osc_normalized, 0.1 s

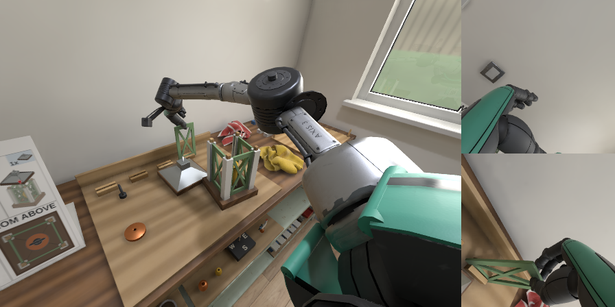R 707 -406 166, -4 -58 -81, 100 0 -5, 0, tips 16 43 122, 22 58 123, 4 59 122, -10 40 66, -22 39 60. L 465 295 500, 22 -97 2, -97 -22 -8, 96, tips 15 12 123, 21 -106 124, 4 -106 125, -13 -107 122, -28 -104 102. Base. Head -44 30. Camera 111 -63 498, 57 -60 -56, -69 -72 7

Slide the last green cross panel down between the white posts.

[-0.048, -0.016, 0.114, 0.012, -0.001, -0.024, 1.00, 0.000, 0.000, 0.000, 0.000, 0.000, 0.000, 0.000, 0.000, 0.000, 0.000, 0.000, 0.000, 0.000, 0.000, 0.000, 0.000, 0.000, 0.000, 0.000, 0.000, 0.000, -1.00, 0.000, 0.000, 0.000, 0.000, 0.000, 0.000, 0.000, 0.000, 0.000, 0.000, 0.000, 0.000, 0.000, 0.000, 0.000, 0.000, 0.000, 0.000, 0.000, 0.000]
